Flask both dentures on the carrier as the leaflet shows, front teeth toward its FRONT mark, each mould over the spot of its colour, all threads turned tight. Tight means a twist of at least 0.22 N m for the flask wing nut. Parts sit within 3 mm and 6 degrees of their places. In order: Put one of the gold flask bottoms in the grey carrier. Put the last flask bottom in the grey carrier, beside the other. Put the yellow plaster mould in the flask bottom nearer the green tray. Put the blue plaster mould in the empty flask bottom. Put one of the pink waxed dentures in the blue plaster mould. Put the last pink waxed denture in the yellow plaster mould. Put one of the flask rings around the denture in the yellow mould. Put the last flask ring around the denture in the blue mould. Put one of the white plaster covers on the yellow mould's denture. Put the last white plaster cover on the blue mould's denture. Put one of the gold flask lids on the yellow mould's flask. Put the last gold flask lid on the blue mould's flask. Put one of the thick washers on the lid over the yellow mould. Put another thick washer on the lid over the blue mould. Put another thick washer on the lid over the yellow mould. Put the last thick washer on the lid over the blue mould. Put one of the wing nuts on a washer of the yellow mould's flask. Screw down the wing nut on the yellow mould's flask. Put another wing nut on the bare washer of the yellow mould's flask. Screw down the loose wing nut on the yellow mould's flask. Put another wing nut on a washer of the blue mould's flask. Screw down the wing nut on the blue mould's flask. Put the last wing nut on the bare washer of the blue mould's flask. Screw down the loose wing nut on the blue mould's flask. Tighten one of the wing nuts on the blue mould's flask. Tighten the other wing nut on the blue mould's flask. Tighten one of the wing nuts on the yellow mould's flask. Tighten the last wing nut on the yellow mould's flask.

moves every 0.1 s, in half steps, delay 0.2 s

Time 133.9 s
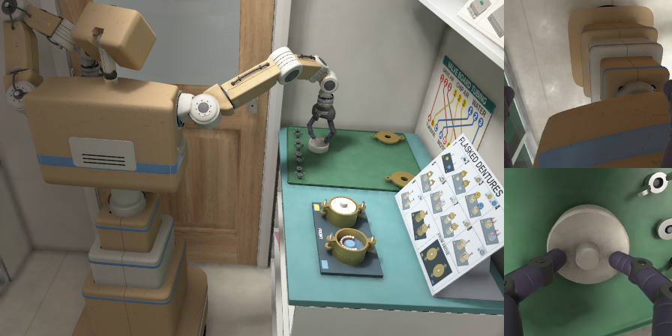C535 R577707610500600500417500555036t500473646i500526647e532621574 L372677588500600500600500493126t500575646i500426647e318595600

Rt500507500i500494500
Rt500513500i500488500
Ri500488500
Rt500503499i500495499
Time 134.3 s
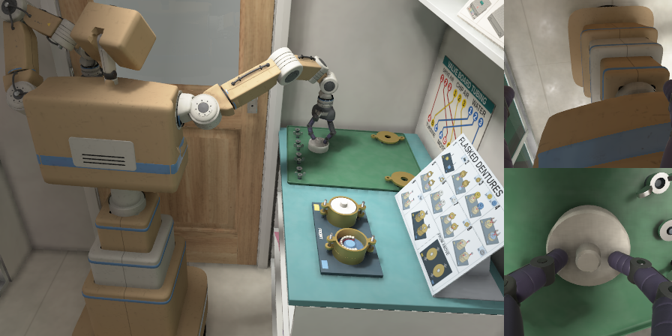C535 R577708610500600500417500555026t500479646i500522647e532621574 L372677588500600500600500493126t500575646i500426647e318595600

Rt500506497i500490496
Rt500511495i500484493
Rt500513494i500482492
R497486497t500513495i500482493
R497476497
